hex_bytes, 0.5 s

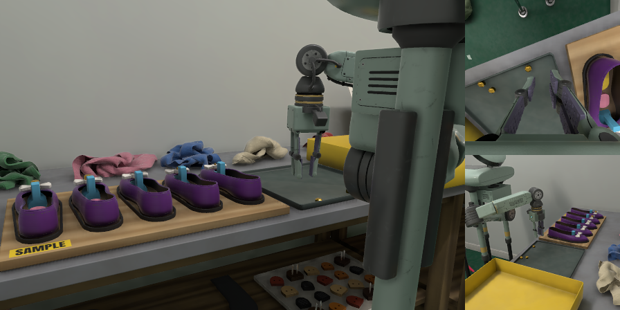R 172 210 849, 0 100 1, -99 0 -15, 27. Base. Camera 1131, 0 21 98, 100 -1 0

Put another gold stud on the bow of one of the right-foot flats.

7C2696993800819802C66800800800
